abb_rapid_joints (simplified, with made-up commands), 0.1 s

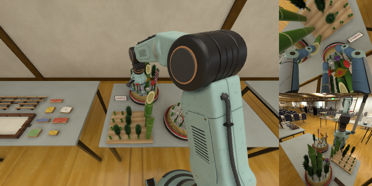R joints -14 27 86 -3 61 2, 525 124 324, 0 -2 -100, 97 23 0, 61, tips 0 -38 147, 34 19 146, -33 19 147. Torso joints 305. Base. Camera 49 197 817, 67 -11 -73, -16 -99 0
MoveAbsJ [-13.9,26.9,86.4,-2.7,61.3,1.6], v10, fine, tool0;
g_MoveTo 60.9;
Set_thumb [0.0,-38.3,147.0];
Set_index [33.7,18.9,146.3];
Set_middle [-33.1,19.4,146.9];
Set_torso [304.9];
Set_base [0.0,0.0,0.0];

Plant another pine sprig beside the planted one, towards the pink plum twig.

MoveAbsJ [-18.7,26.8,89.7,-2.6,58.4,-4.2], v400, fine, tool0;
g_MoveTo 61.1;
Set_index [34.1,19.8,146.2];
Set_middle [-33.0,19.3,147.0];
